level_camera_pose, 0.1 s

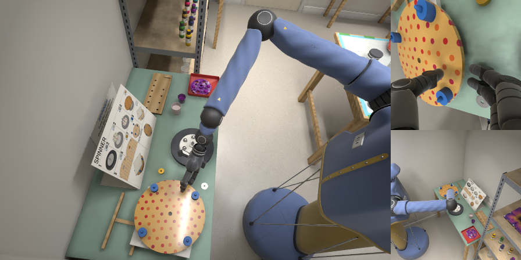R 22 1052 343, -25 83 -50, 37 56 74, 49, tips 0 -36 177, 15 35 178, -15 35 178. Base. Camera 1114, 5 85 52, 100 -6 0
R506763336475583450537556574049t500500500i500500500m500500500 B500500500

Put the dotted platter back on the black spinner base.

R505766335475583450537556574043t500504500i500496499m500497499
